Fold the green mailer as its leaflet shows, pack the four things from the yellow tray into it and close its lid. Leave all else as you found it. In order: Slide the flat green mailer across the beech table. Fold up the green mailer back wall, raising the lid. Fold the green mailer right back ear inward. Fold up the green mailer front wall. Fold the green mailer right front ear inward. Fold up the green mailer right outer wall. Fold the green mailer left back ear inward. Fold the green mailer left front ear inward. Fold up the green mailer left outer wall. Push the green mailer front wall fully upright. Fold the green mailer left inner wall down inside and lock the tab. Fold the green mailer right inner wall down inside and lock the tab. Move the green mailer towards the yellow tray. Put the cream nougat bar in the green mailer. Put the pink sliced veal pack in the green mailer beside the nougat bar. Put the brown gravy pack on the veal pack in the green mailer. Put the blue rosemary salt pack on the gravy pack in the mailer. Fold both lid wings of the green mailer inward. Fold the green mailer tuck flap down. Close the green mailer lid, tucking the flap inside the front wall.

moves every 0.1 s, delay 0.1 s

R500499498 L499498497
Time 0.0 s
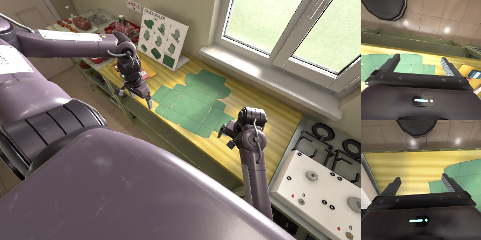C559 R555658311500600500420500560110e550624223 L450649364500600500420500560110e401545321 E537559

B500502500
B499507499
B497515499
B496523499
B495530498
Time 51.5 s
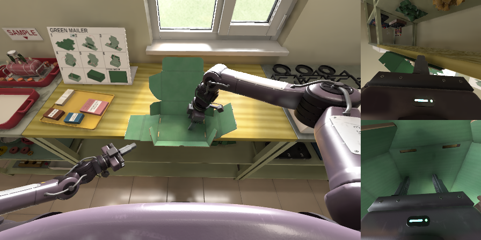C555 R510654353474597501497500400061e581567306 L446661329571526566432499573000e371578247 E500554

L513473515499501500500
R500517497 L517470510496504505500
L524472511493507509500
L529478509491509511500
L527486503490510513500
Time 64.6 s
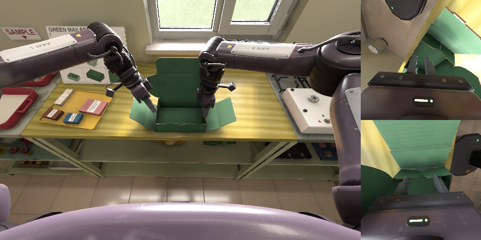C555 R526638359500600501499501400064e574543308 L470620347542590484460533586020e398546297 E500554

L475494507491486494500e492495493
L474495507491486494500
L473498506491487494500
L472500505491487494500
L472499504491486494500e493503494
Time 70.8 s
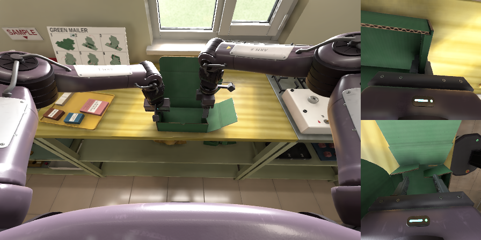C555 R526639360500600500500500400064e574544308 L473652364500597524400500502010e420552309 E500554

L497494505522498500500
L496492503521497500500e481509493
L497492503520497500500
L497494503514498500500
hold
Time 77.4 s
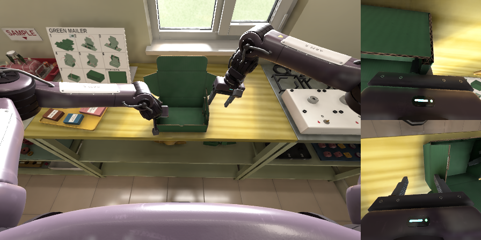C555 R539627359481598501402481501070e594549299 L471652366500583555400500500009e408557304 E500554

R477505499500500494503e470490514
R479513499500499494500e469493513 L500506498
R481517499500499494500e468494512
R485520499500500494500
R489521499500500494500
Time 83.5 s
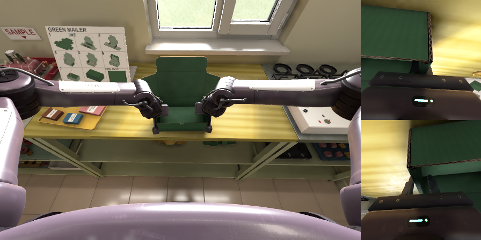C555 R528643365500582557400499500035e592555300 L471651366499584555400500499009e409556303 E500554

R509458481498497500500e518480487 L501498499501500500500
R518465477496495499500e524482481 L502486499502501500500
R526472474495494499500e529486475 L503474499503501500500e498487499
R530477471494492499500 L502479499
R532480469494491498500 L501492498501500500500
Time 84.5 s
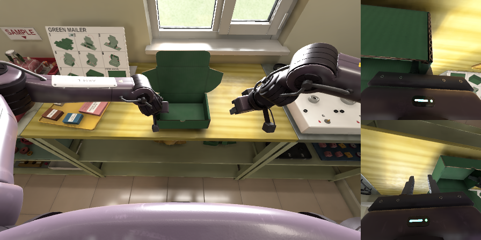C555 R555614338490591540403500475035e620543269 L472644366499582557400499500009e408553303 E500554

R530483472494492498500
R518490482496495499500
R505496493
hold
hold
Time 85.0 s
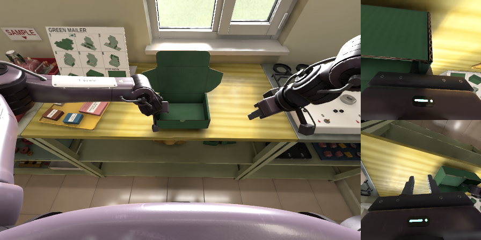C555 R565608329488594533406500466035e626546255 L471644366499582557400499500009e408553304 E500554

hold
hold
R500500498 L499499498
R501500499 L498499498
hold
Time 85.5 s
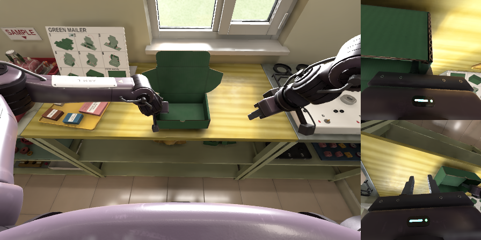C555 R565608329488594533406500466035e626546255 L471644366499582557400499500009e408553304 E500554

hold
hold
R499499498 B501502499
L499499498 B503508495
B507519489
B512531482
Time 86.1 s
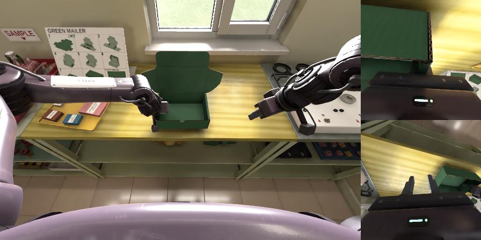C555 R565608329488594533406499466035e625546256 L470644366499582557400499500009e406553303 E500554

B516541476
B520549472
B522555469
B524558466
B524559465
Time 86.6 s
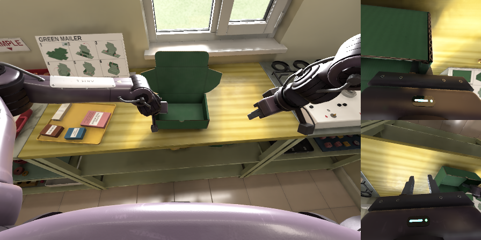C555 R565608329488594533406500466035e628546256 L471644366499582557400499500009e409553301 E500554

B524558466
B522555468
B520549470
B517542475
R502500498500500500500 B513534480
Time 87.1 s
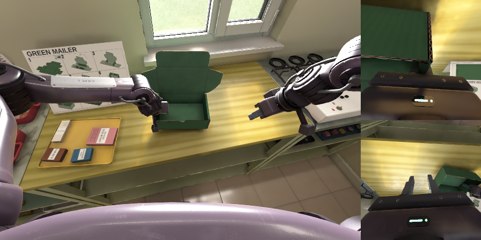C555 R566608329488594533406500466035e629546255 L472644366500582557400500500009e410553301 E500554

B509524486
B505512492
hold
hold
hold
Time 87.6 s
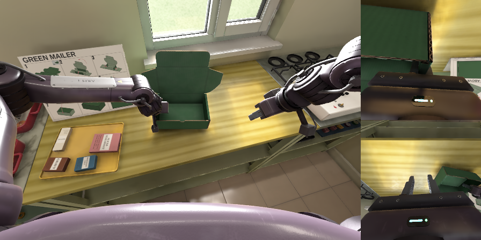C555 R566608328488594533406500466035e627546254 L472644366499582557400499500009e408553303 E500554

hold
hold
hold
hold
hold
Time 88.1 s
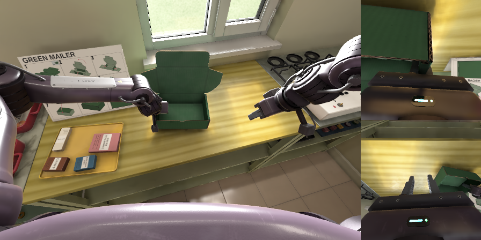C555 R565608329488594533406500466035e626546255 L471644366499582557400499500009e408553303 E500554

hold
hold
E508498
E532493
E564488
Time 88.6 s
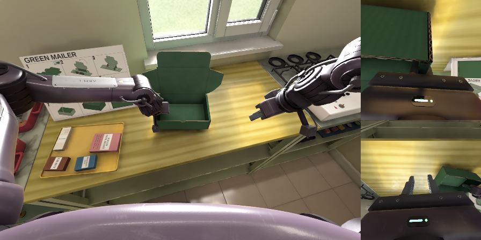C555 R567608327489594533405500468035e626546252 L473644366500582557400499502009e409553305 E501554

E590483
E598481
E585484
E555490
hold
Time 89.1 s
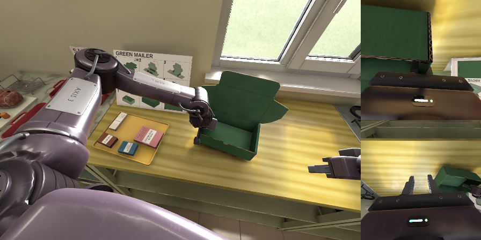C550 R601610288504594534401500512035e622548195 L533645363525582552410499544009e448554335 E526549

hold
hold
hold
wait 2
L484499499
L469499500
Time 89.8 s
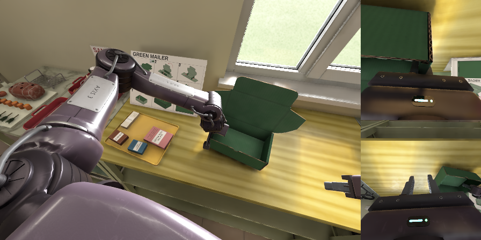C549 R604610281506594534402500517035e620548187 L541646360528582550413499550009e455555338 E530549

L462499500
L463499500e466497497
L464499499e468494495
L465499499500501499500
L465499500
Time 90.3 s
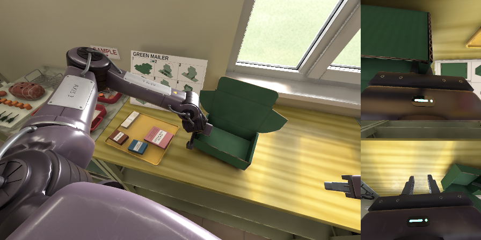C549 R604610281506594534402500517035e620548187 L523646360528582550413499550009e437553336 E530549

L466501500
L472509499
L479517499
L489517500
L497513500500500500521
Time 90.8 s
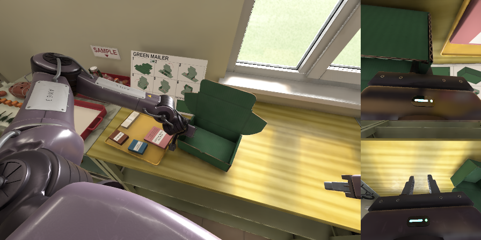C549 R605610281506594534402500517035e621548187 L507650361529582550414500550009e420555331 E530549

L500507499
hold
hold
hold
hold
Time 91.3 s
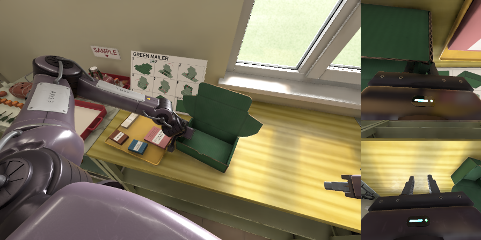C549 R605610281506594534402500517035e620548188 L507652361529582549414500551030e420556332 E530549

hold
hold
L499482499
L498460500501500500528
L495450501500500500500
L488455502499499500500
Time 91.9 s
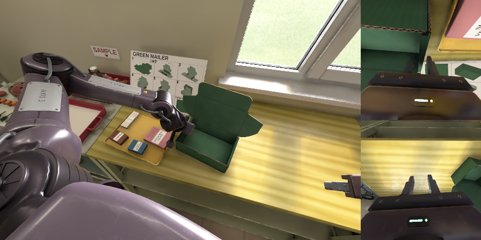C549 R605610281506594534402500517035e620548187 L506642361529582549414500551030e417553330 E530549

L472471506497499502500e476492485
L457489511494499503500e469498479
L450501513491498504500e471501478
L449506513489498505500
L451508512488498507500
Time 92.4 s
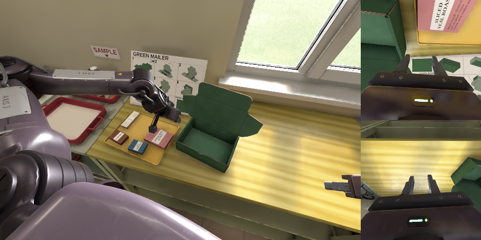C549 R605610281506594534402500517035e621548187 L487633366523589540413501549058e403550320 E530549

L451509512486497508500
L451509512486497507500
L451508512488498507500
L451507513490498506500
L451506513491498505500
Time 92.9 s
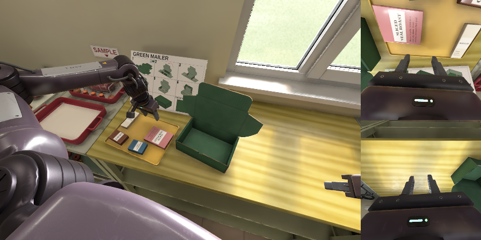C549 R605610281506594534402500517035e621548187 L460637373510598518411501545058e397552315 E530549

L451507513492498505500
L452508513493499504500e505498504
L455512513493499504500e510495509
L460515512493498505500e514498514
L475510506495499503500e512500511
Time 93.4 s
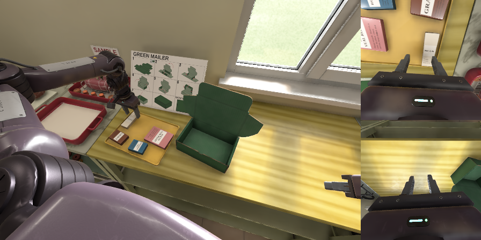C549 R605610281506594534402500517035e621548187 L434643381502600503409501542058e399552316 E530549

hold
L500499499
hold
L500501498
L501510499
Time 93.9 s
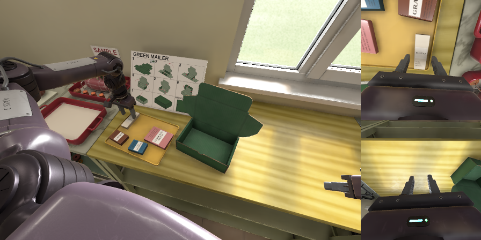C549 R605610281506594534402500517035e621548187 L430646382501600500409501542058e401552319 E530549

L501519499
L500519499
L500514499
L500507499
hold
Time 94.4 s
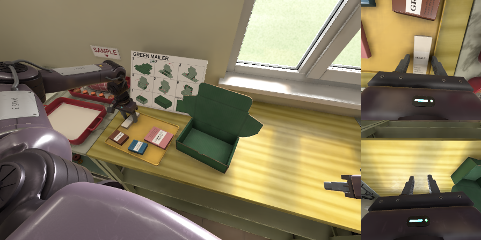C549 R605610281506594534402500517035e621548187 L430654382500600500409501542058e403554320 E530549

L500499498500500500497
hold
hold
L500499499500500500497
hold
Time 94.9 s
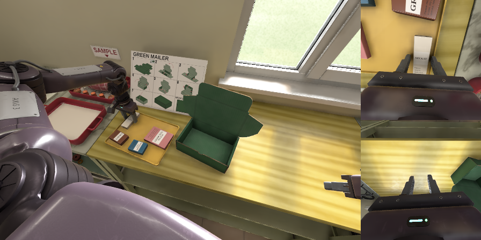C549 R605610281506594534402500517035e621548187 L430654382500600500409501542052e403554320 E530549

L500499499501500500497
hold
L500499498500500500497
hold
L500499499500500500497
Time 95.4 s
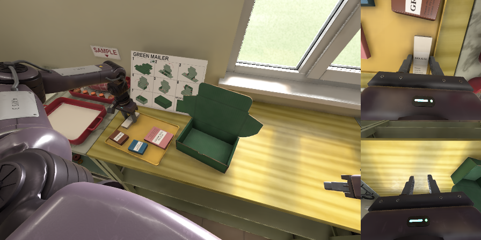C549 R605610281506594534402500517035e621548187 L430654382500600500409500542046e403554320 E530549

hold
L500499499500500500497
hold
L500499499500500500497
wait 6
L501499499
L502499499
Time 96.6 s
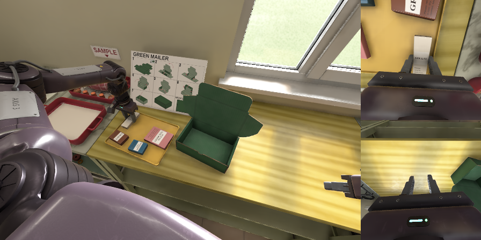C549 R605610281506594534402500517035e621548187 L430654382500600500409500542039e403554320 E530549

hold
hold
hold
L507481496
L517465492
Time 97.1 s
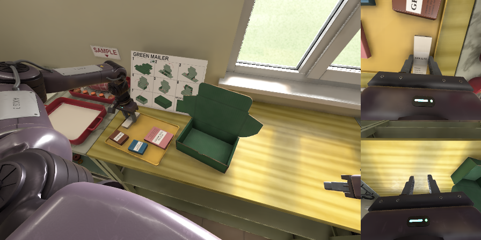C549 R605610281506594534402500517035e621548187 L431654382500600500409500542039e403554320 E530549

L531468486
L542481481500501501500
L547488479e513492510
L549490479
L548490479
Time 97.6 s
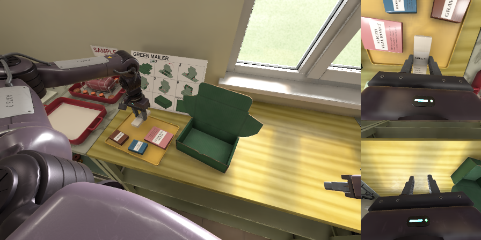C549 R605610281506594534402500517035e621548187 L451641374499600500409499542039e404550321 E530549

L547491479500501499500
L547491479
L547489479e526491515
L548487479500501500500e531482515
L547486480500502500500e533482514
